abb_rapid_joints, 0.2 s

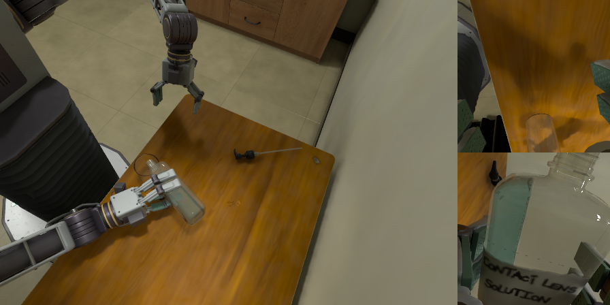R joints 95 38 -126 110 -66 -37 -116, 603 46 869, 58 81 0, 1 -1 100, 80. L joints 123 82 -125 124 106 -68 -39, 466 287 861, 10 -36 -93, 97 24 1, 112. Torso joints 204. Camera 802 -172 1524, -16 50 -85, 90 43 8
T_ROB_R: MoveAbsJ [95.3,38.1,-126.0,109.8,-66.0,-36.7,-116.0], vmax, fine, tool0;
T_ROB_R: g_MoveTo 79.9;
T_ROB_L: MoveAbsJ [122.7,82.1,-124.5,123.6,105.6,-67.9,-39.0], vmax, fine, tool0;
T_ROB_L: g_MoveTo 112.0;
Set_torso [204.4];

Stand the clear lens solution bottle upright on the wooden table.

T_ROB_R: MoveAbsJ [93.5,39.0,-124.3,109.8,-67.6,-36.6,-119.8], vmax, fine, tool0;
T_ROB_R: g_MoveTo 73.9;
T_ROB_L: MoveAbsJ [122.5,82.1,-124.7,123.6,105.4,-67.7,-39.1], vmax, fine, tool0;
Set_torso [206.8];
